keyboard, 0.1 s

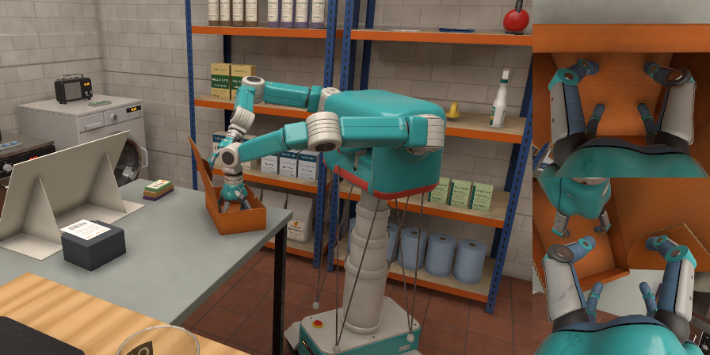R -150 495 1409, -34 77 -54, -84 1 54, 90, tips 0 -52 123, 50 0 123, 0 51 123, -52 0 123. L -94 609 1301, 0 100 0, -45 0 -89, 81, tips 0 47 123, 46 0 123, 0 -47 123, -47 0 123. Base. Camera 1424, 1 34 94, 100 -2 0

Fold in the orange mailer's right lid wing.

R> a7 f2 s6 e1 L> x2
